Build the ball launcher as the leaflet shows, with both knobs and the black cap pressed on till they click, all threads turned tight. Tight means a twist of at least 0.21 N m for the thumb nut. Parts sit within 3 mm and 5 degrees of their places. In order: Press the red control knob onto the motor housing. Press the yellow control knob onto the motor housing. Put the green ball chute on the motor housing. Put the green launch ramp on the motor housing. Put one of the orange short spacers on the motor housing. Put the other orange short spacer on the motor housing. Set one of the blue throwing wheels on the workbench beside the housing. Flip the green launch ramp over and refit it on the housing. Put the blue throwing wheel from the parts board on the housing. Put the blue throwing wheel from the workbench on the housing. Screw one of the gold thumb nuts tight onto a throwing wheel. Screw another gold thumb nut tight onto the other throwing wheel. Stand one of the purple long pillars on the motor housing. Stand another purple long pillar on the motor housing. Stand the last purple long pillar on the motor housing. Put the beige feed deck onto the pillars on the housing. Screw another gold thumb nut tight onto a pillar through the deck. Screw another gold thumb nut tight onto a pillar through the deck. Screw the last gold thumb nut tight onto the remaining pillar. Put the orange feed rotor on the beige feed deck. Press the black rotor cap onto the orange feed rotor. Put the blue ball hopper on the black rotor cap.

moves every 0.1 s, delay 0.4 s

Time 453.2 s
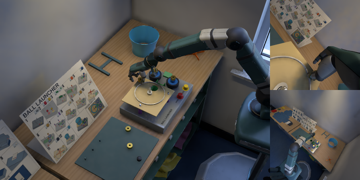C547 R508818556500600500405500531019t515523625i515570626m506544574e611722527

R498502527500504499500i499495499
R477501518i500495499
R477503498500498500500i500499500
R490501479500496500500
R491498469500494501500
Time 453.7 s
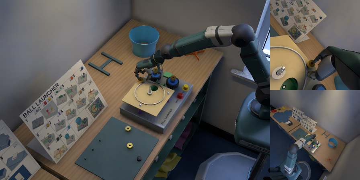C547 R516817564499600500407499537020t515524625i515573626m506544574e616719529

R487499469500494500500t505500500
R503499475500496500500t508505500
R524499486t505506499
R525497504500502501500t501502500
R511499520500505500500t499500500
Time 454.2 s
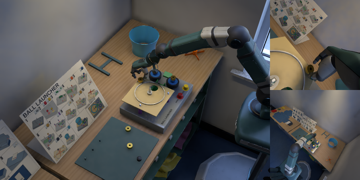C547 R509817562500600500406500534023t509519625i515570626m506544574e611723529

R508502528499506499500
R512502530500506499500
R499502528500504500500t499500500i499495499
R478501519i499495499
R477503498500498499500i500499500
